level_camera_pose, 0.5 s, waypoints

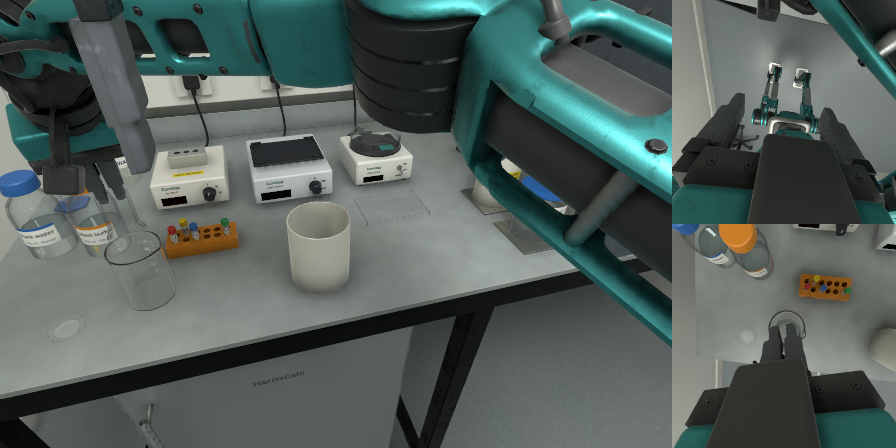R -276 238 386, -21 91 37, 86 -1 52, 8. L -160 88 177, 0 100 0, 97 0 26, 94. Camera 428, 0 60 80, 100 0 0
R431559347479591537586499552008 L460522294500600500597500526094

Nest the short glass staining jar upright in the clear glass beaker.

R430572348479591537586499552014
